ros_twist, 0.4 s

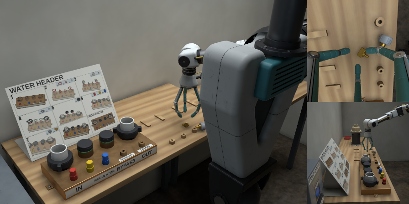R 573 -434 59, 0 0 -100, -80 60 0, 46, tips 0 -29 199, 26 15 199, -26 15 199. Base. Camera -285 510 787, 67 -58 -47, -65 -76 1

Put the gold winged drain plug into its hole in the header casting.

twist: {linear: {x: 0.002, y: 0.003, z: -0.039}, angular: {x: 0.00, y: 0.00, z: 0.00}}
gripper: {position: 0.046}
thumb: {thumb_x: 0.000, thumb_y: 0.000, thumb_z: 0.000}
index: {index_x: 0.000, index_y: 0.000, index_z: 0.000}
middle: {middle_x: 0.000, middle_y: 0.000, middle_z: 0.000}
cmd_vel: {linear: {x: 0.000, y: 0.000}, angular: {z: 0.000}}
